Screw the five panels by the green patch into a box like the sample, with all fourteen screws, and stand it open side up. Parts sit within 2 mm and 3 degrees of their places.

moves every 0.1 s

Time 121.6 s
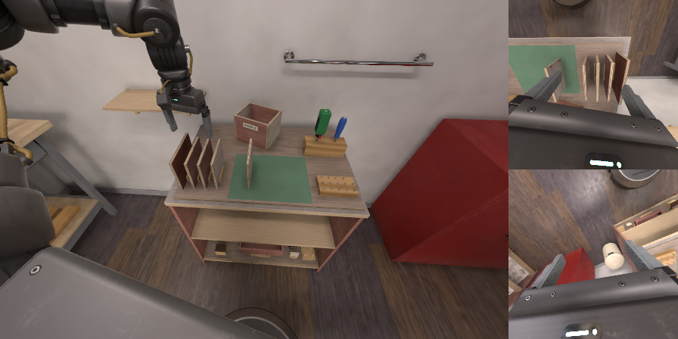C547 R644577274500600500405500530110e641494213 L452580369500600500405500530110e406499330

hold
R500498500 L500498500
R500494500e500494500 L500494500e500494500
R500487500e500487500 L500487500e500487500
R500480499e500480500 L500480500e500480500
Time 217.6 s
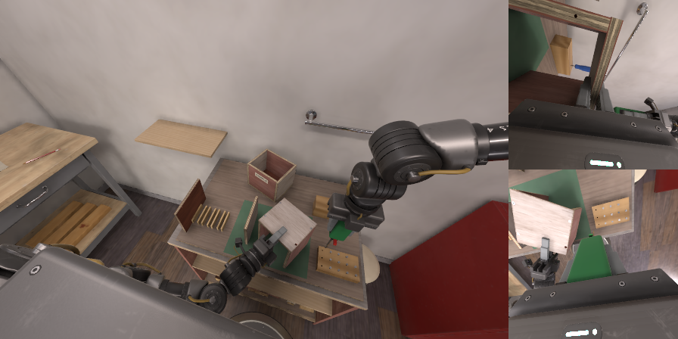C547 R562623310500600501596501471042e613525294 L527651326574500567500400500011e415637279

R526549485e523539494
R520551489e517540496
R513545493e508536499
R508536495e505530499
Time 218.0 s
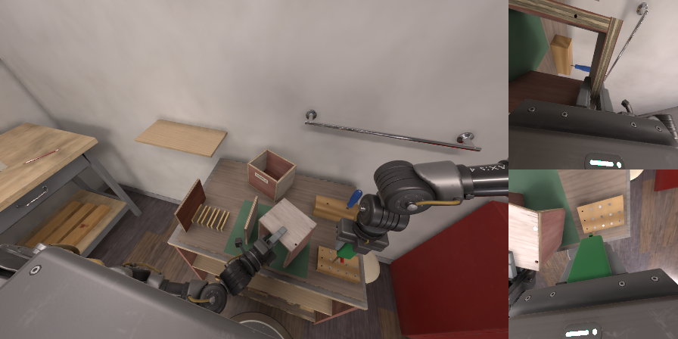C547 R570643305499600500596501471042e620541292 L527651326574500567500400500011e415637279

R504520498e502517500 Le501500502
R501508499e502507499
hold
R500500500
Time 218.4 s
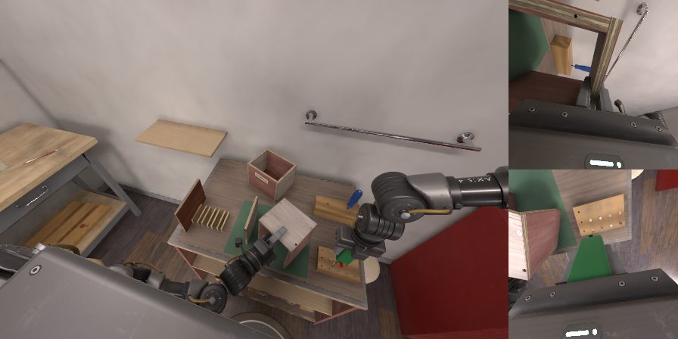C547 R571649304500600500596501471042e621546292 L527651326574500567500400500011e415637280

hold
hold
R500501501
R499502501
R499505500
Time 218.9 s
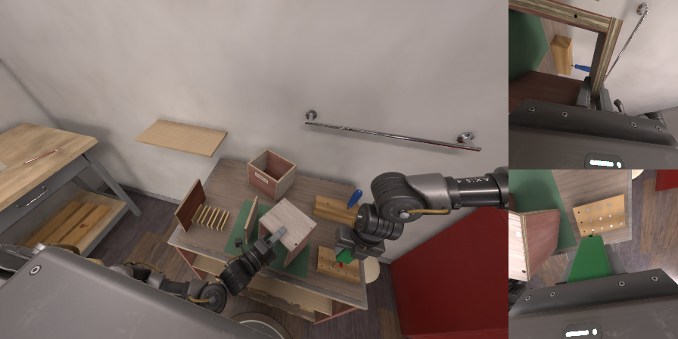C547 R571650304500600501596501471042e621546292 L527651326574500567500400500011e415637280

R499508500
R500509501 L500503501
R500506501
R501506500
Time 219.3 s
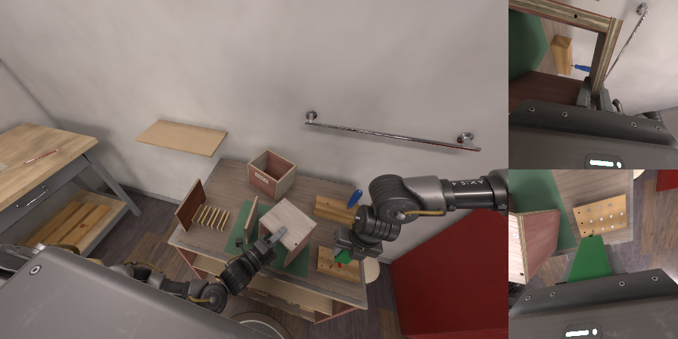C547 R572652305500600501596501471042e621548293 L527651326574500567500400500011e416637281

R501506500
R501503501
R501499500
R501488499 L500503500
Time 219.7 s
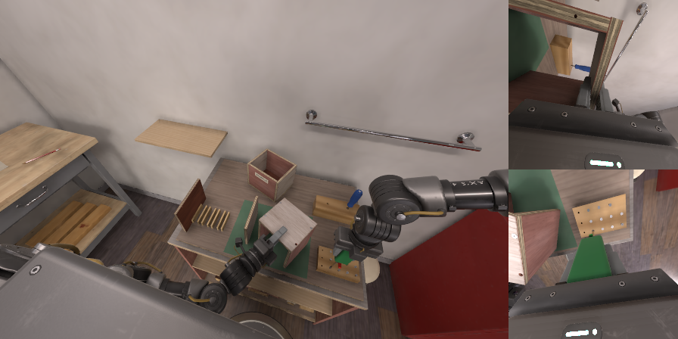C547 R572652304500600500596501471042e621548292 L527651326574500567500400500011e416637280

R499475500
R497460501e499467498
R495451501e497458497
R492445502e495453496
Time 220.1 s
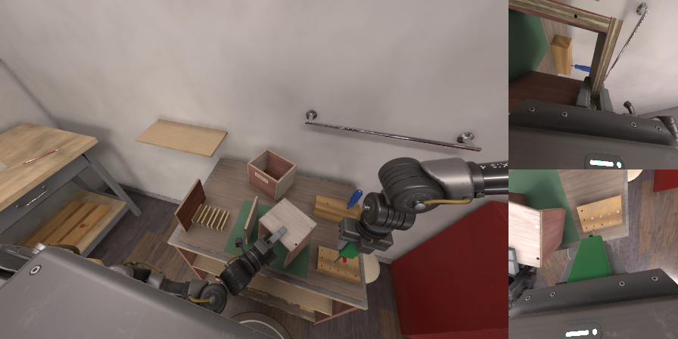C547 R570635304500600501596500471042e621537291 L527651326574500567500400500011e416637280

R487443503e491453496
R480443505e484455498
R474447506e479458500
R465454508e471463505
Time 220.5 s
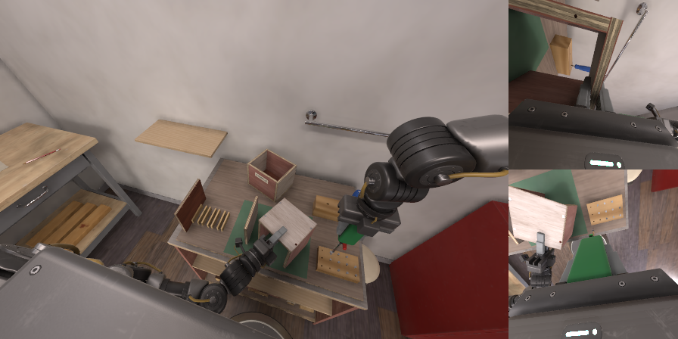C547 R562614306500600501596500471042e616519290 L527651326574500567500400500011e416637280

R457463509e463470510
R450476511e456481516
R448488511e453491519
R455498509e459498517
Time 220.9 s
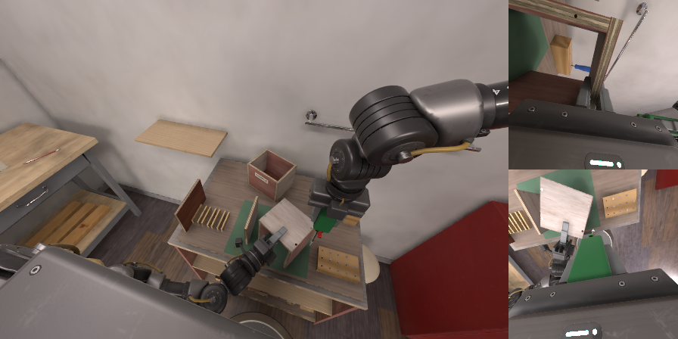C547 R542605310500600500596500471042e599510296 L527651326574500567500400500011e416637280

R465502507
R481503504
R493501502
hold
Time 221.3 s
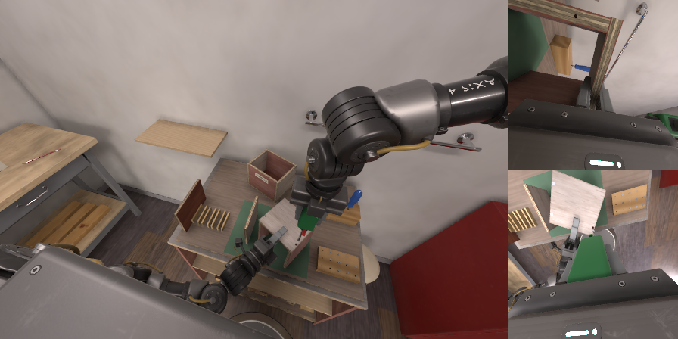C547 R535606311500600500596500471042e590511300 L527651326574500567500400500011e416637280

hold
hold
hold
R500501501
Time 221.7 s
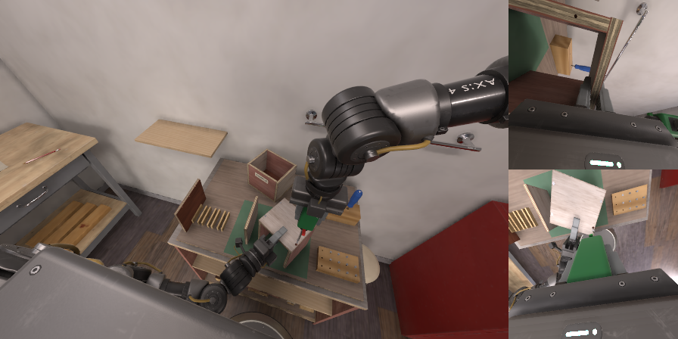C547 R535606311500600501596500471042e590511300 L527651326574500567500400500011e416637280

R500504501
R501507501
R501509500
R500511500
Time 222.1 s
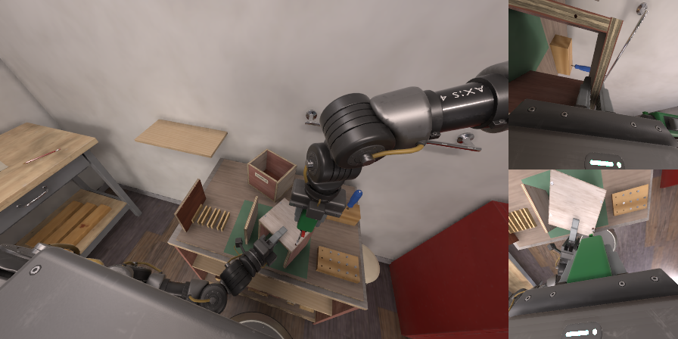C547 R535609311500600500596500471042e589513301 L527651326574500567500400500011e416637280

R500511500
R500508501
R500505501
R500503500
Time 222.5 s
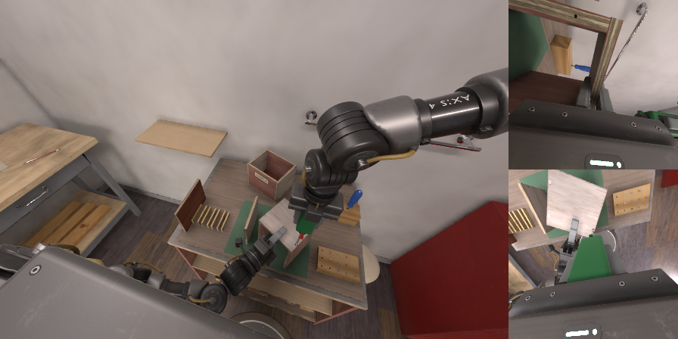C547 R535612312500600500596500471042e589516302 L527651326574500567500400500011e416637280

R500503500
hold
hold
R501503501
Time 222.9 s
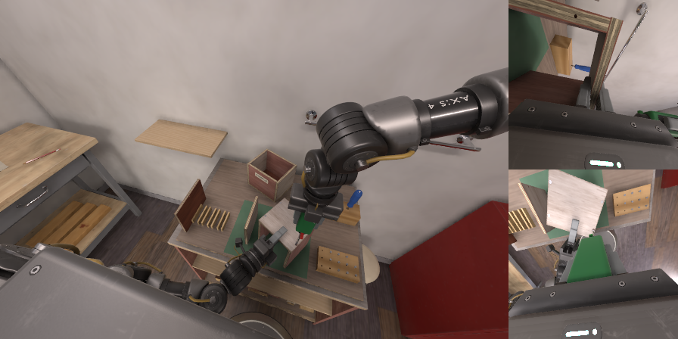C547 R535612312500600501596500471042e589516302 L527651326574500567500400500011e416637280

hold
R501504500 L500503501
hold
R501505500
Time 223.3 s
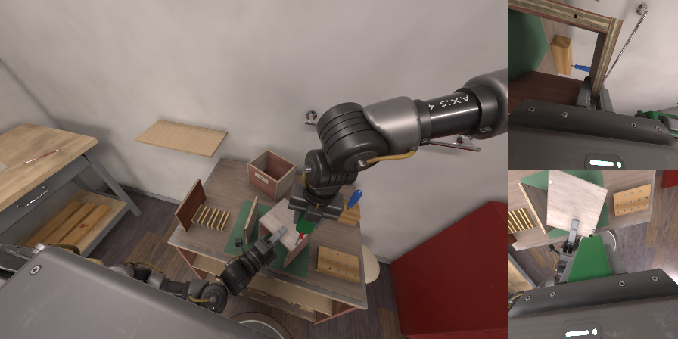C547 R535613312500600501596501471042e589516302 L527651326574500568500400500011e416637281

R501505501
hold
R501505501
hold
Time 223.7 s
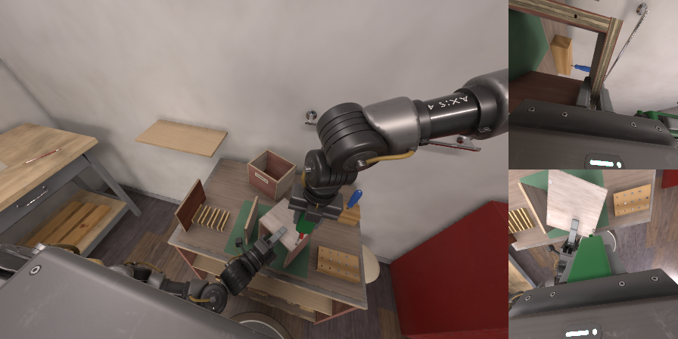C547 R535613312500600501596501472042e589516302 L527651326574500568500400500011e416637281

hold
R501506501
R501507501
R501508501
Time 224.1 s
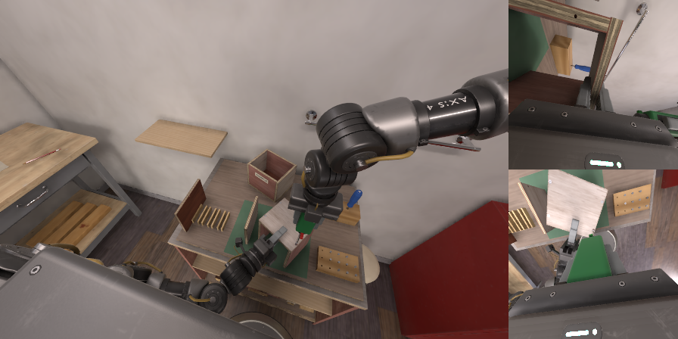C547 R535613312500600501596501472042e589517302 L527651326574500567500400500011e416637281

R501509501 L500503501
R501510501
R501510501
R501511502
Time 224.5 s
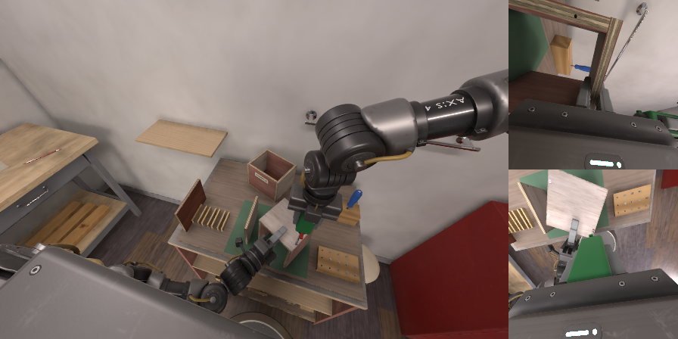C547 R535613312500600501596500472042e589517303 L527651326574500568500400500011e416637281

hold
hold
hold
R501510501
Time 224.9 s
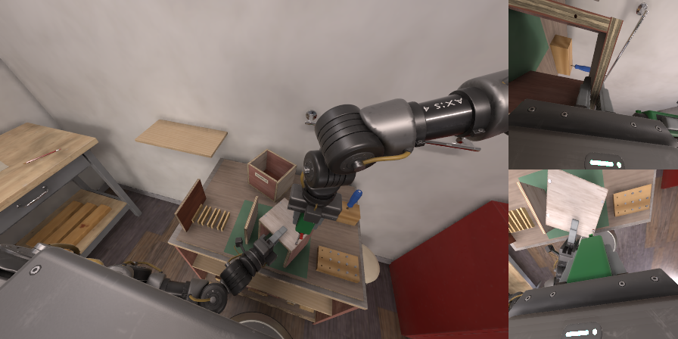C547 R535614312500600501596500472042e589517303 L527651326574500568500400500011e416637281

R501510501
R501510501
hold
R502510501
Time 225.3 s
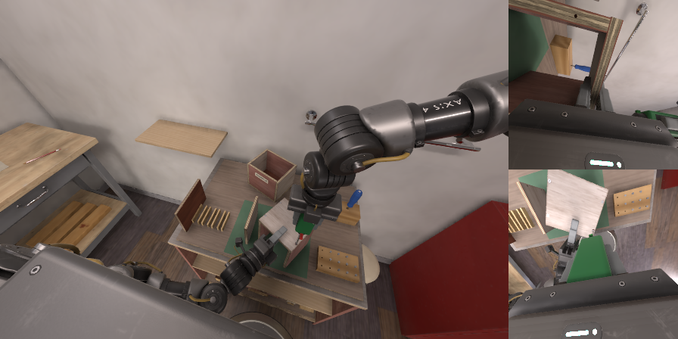C547 R535614312500600501596500472042e589517303 L527651326574500568500400500011e416637281

hold
R501510501
R501510502
hold
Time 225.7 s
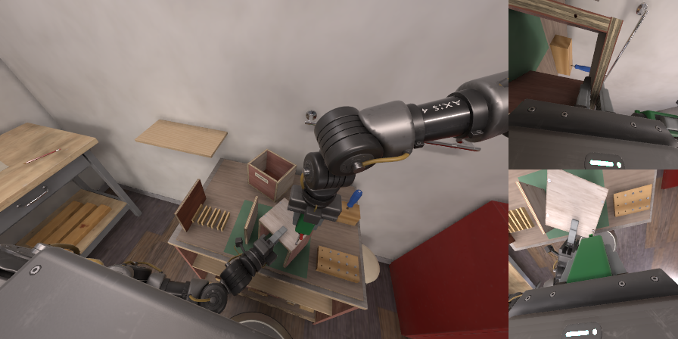C547 R535614312500600501596500472042e589518303 L527651326574500568500400500011e416637281

R501510502
R501510501
hold
R501510501
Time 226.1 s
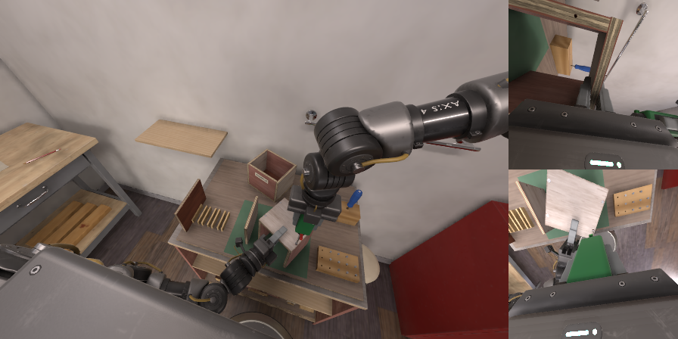C547 R535615312500600501596500472042e589518303 L527651326574500568500400500011e416637281

hold
R501510501
hold
R501510501
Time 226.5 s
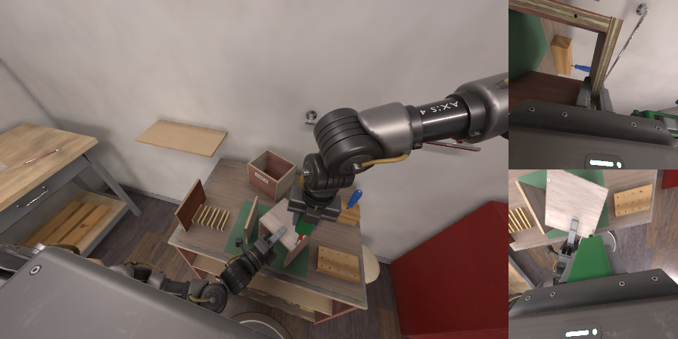C547 R535615312500600501596500472042e589518303 L527651326574500568500400500011e416637281

hold
R501510501
hold
R501510502
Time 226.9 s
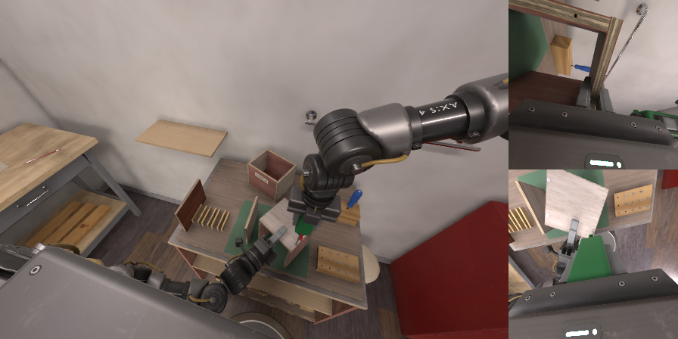C547 R535615312500600501596500472042e589519303 L527651326574500568500400500011e416637281

hold
R501510501
R501510501
hold
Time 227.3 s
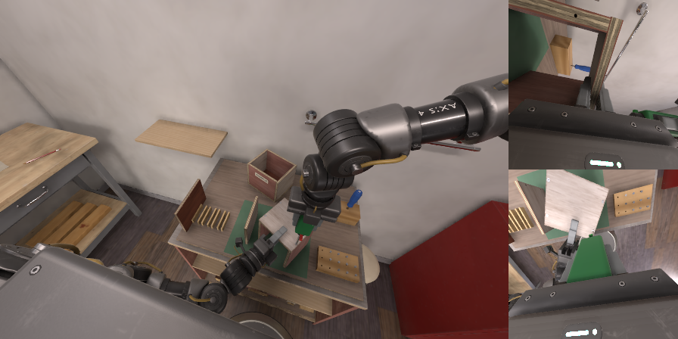C547 R535616312500600501596500472042e589519304 L527651326574500568500400500011e416637281

R501511502
hold
hold
R501511501
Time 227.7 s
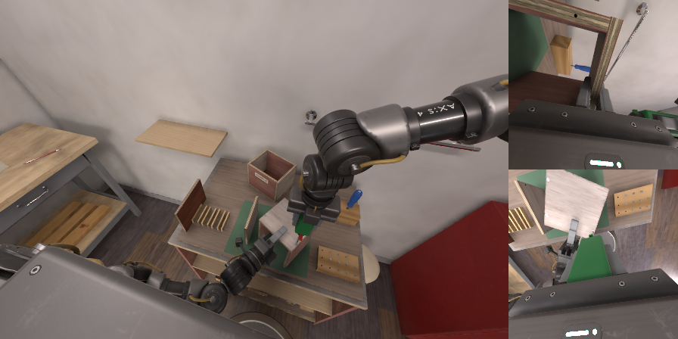C547 R535616312500600501596500473042e589519304 L527651326574500567500400500011e416637281

hold
hold
hold
R501511501
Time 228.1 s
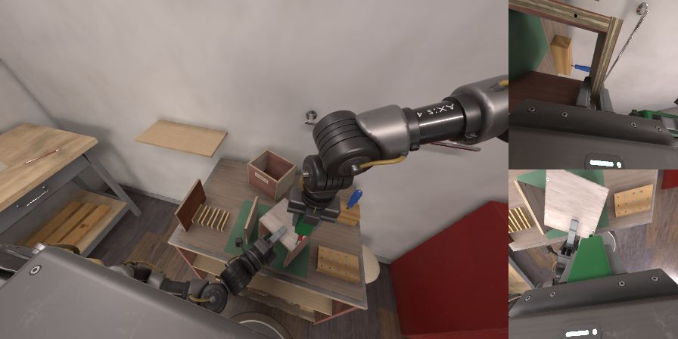C547 R535616312500600501596500473042e589519304 L527651326574500567500400500011e416637281

hold
hold
R501511502
hold
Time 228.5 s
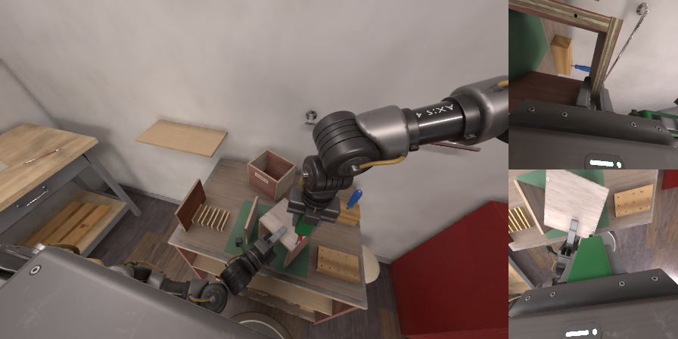C547 R535616312500600501596500473042e588519304 L527651326574500567500400500011e416637281

hold
R501511501
hold
hold
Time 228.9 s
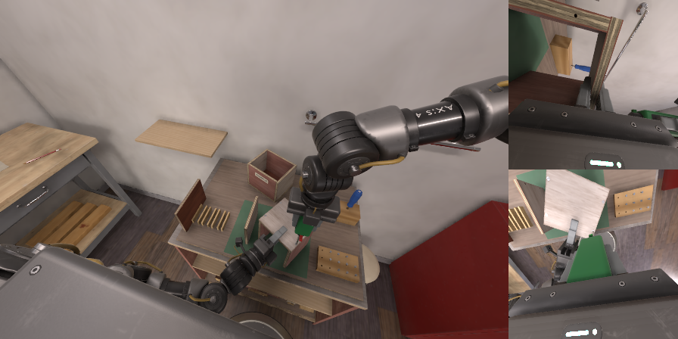C547 R535617312500600501596500473042e588519304 L527651326574500567500400500011e416637281

hold
R501512502
hold
hold
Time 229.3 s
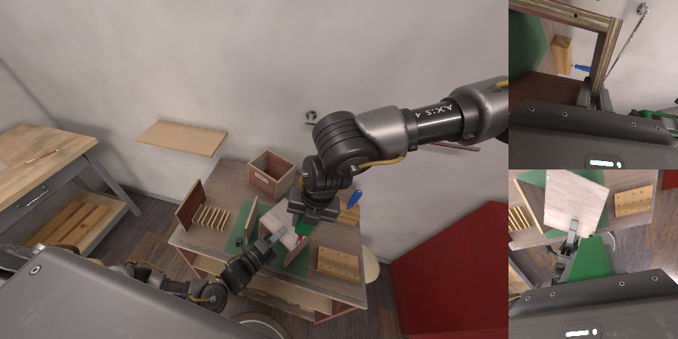C547 R535617312500600501596500473042e588520304 L527651327574500567500400500011e416637281

hold
hold
R501507501
R502502501
R505493501 L499503500
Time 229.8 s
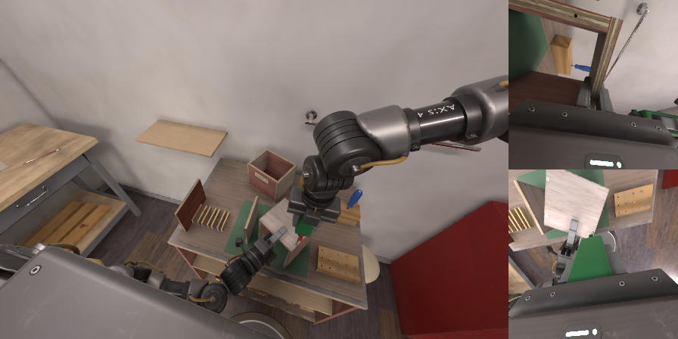C547 R535616312500600501596501472042e589519303 L527651326574500567500400500011e416637281

R511483501e511484491
R526476501e522478484 L499502499
R538476501e534480479 L499500499
R550480502e545485474 L499495500
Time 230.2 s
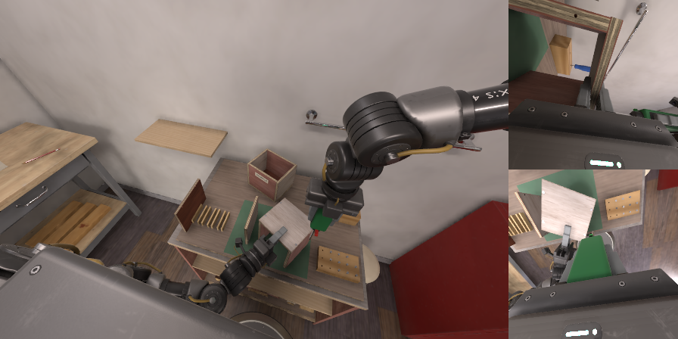C547 R546607312500600501596501471042e598513297 L527651325574499567500400500011e416637280

R555485503 L501490501500501501500
R558490503 L505484503499503502500
R558494503 L509482506497506504500
R558498503 L513484510495509507500
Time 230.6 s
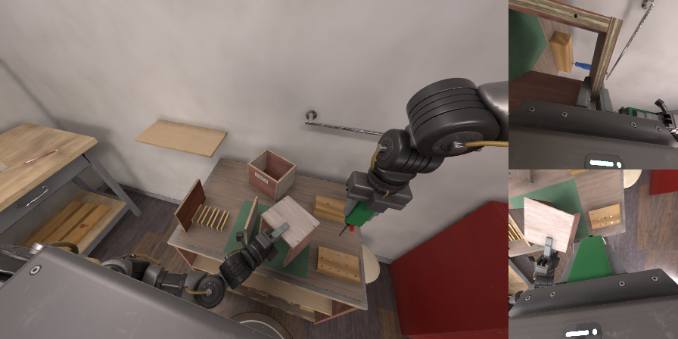C547 R569604313499600500596501471042e616511285 L529645327577507563506400504011e414635284

R556502503e535504472 L516486512493511509500
R548504503e528505476 L519489513493512511500
R538504502e520505482 L520490513493513512500
R523503501e512504490 L520492512493512513500
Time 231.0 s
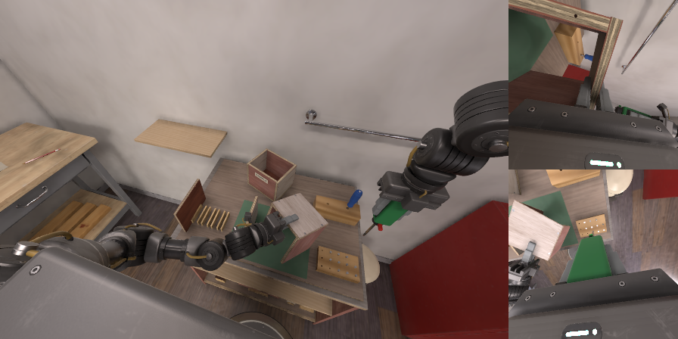C547 R588606314499600500596501471042e628513275 L537642332584528546524404514011e413627303

R509501500e505501496 L519493511494511514500
L519495509494510515500
L519496509494510515500
L520498508494508516500
